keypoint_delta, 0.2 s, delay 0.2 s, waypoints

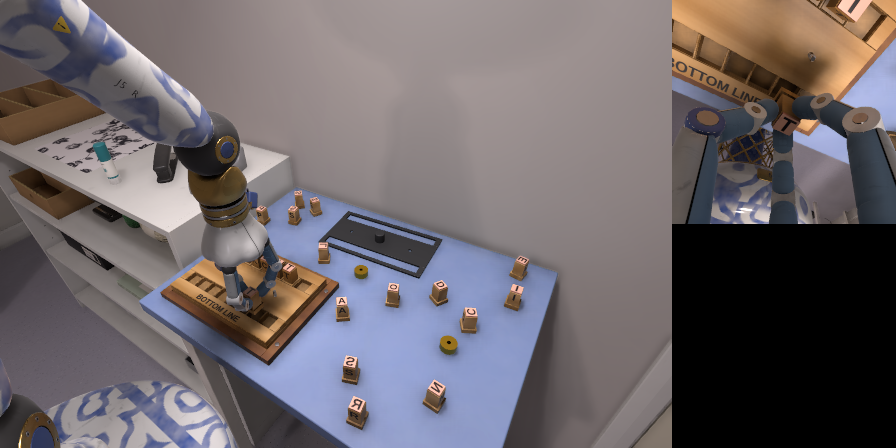R -160 433 413, 0 100 0, 82 0 -57, 15, tips 0 -14 145, 15 8 146, -14 7 146. Base. Camera 510, -3 60 80, 100 6 0

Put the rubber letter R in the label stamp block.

R500512502512500492488500509t500502500i492498497m508499497 B500500500
